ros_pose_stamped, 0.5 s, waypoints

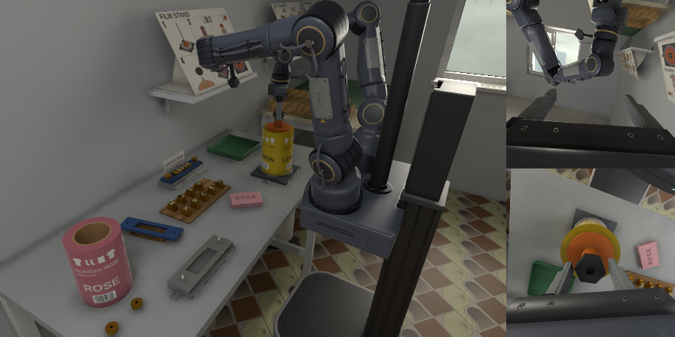R 394 -103 258, 0 0 -100, -46 89 0, 57. L 384 65 521, -8 -99 -7, 99 -7 -9, 110. Base. Camera -169 988 689, 46 -75 -48, -85 -53 2
right_pose: {position: {x: 0.3940, y: -0.1029, z: 0.2577}, orientation: {x: 0.235, y: -0.972, z: -0.001, w: 0.000}}
right_gripper: {position: 0.0569}
left_pose: {position: {x: 0.3839, y: 0.0649, z: 0.5211}, orientation: {x: 0.514, y: 0.520, z: -0.521, w: 0.440}}
left_gripper: {position: 0.1100}
base: {forward: 0.0000, left: 0.0000, turn_left: 0.000}

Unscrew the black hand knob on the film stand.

right_pose: {position: {x: 0.3945, y: -0.1026, z: 0.2574}, orientation: {x: -0.265, y: -0.964, z: 0.000, w: 0.001}}
left_pose: {position: {x: 0.3838, y: 0.0650, z: 0.5212}, orientation: {x: 0.514, y: 0.520, z: -0.521, w: 0.440}}
base: {forward: 0.0001, left: -0.0002, turn_left: 0.000}
